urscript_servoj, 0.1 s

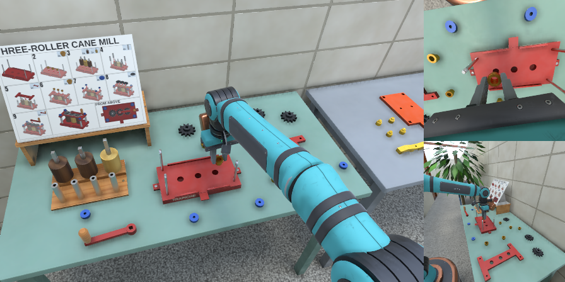R joints 17 -4 107 0 76 2, 588 -166 122, -1 0 -100, 32 95 0, 28. Camera 127 289 869, 51 -47 -72, -65 -76 4
servoj([0.3024, -0.0616, 1.8760, -0.0047, 1.3299, 0.0283])
rq_move(189)

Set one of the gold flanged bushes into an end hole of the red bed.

servoj([0.3038, -0.0138, 1.9117, -0.0048, 1.2387, 0.0449])
rq_move(254)
